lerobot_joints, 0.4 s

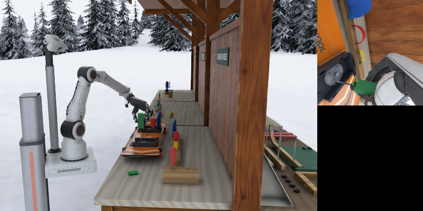R joints -42 17 99 -86 102 24, 527 155 222, -21 -70 -68, 97 -26 -3, 36, tips 14 35 176, 30 92 178, 6 93 178, -18 93 173, -39 93 155. Torso joints 451. Base. Camera 46 -1780 677, 30 94 -17, 95 -30 0
{"j1.pos": -42.3, "j2.pos": 17.1, "j3.pos": 99.3, "j4.pos": -86.0, "j5.pos": 102.2, "j6.pos": 24.3, "grip.pos": 26, "thumb_x.pos": 13.8, "thumb_y.pos": 34.9, "thumb_z.pos": 176.0, "index_x.pos": 29.6, "index_y.pos": 91.7, "index_z.pos": 177.8, "middle_x.pos": 5.8, "middle_y.pos": 93.0, "middle_z.pos": 177.6, "ring_x.pos": -18.0, "ring_y.pos": 93.5, "ring_z.pos": 173.0, "little_x.pos": -38.8, "little_y.pos": 93.4, "little_z.pos": 155.1, "t1.pos": 451.3, "forward.pos": 0.0, "left.pos": 0.0, "turn_left.pos": 0.0}

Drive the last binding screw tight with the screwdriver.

{"j1.pos": -42.1, "j2.pos": 17.2, "j3.pos": 100.2, "j4.pos": -85.6, "j5.pos": 101.6, "j6.pos": 25.4, "grip.pos": 15, "thumb_x.pos": 23.8, "thumb_y.pos": 67.7, "thumb_z.pos": 167.2, "index_x.pos": 29.3, "index_y.pos": 77.2, "index_z.pos": 173.4, "middle_x.pos": 6.2, "middle_y.pos": 85.0, "middle_z.pos": 175.3, "ring_x.pos": -16.8, "ring_y.pos": 87.6, "ring_z.pos": 171.9, "little_x.pos": -38.7, "little_y.pos": 92.6, "little_z.pos": 155.0, "t1.pos": 450.6, "forward.pos": -0.1, "left.pos": 0.1, "turn_left.pos": 0.0}
